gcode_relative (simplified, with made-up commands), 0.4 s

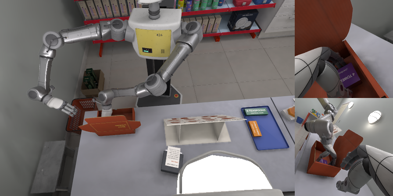R 581 -478 974, 11 41 -90, 23 88 43, 39, tips 14 23 134, 25 78 135, 7 79 135, -11 79 131. L 578 -288 825, 3 -14 -99, -97 -23 0, 69, tips 11 -6 134, 25 -92 135, 7 -92 136, -11 -93 132. Base. Camera 952 156 1886, -50 -15 -85, -17 98 -7

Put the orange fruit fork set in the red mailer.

T1 G91 G1 X0.0 Y0.0 Z0.0 A0.0 B0.0 C0.0 S39.2
T2 G91 G1 X0.6 Y-0.4 Z23.7 A0.0 B0.0 C0.0 S66.5
T2 M100 (thumb) 1.4 -5.3 0.0
T2 M100 (index) 0.2 3.9 0.0
T2 M100 (middle) 0.1 3.5 0.0
T2 M100 (ring) -0.1 2.5 0.0
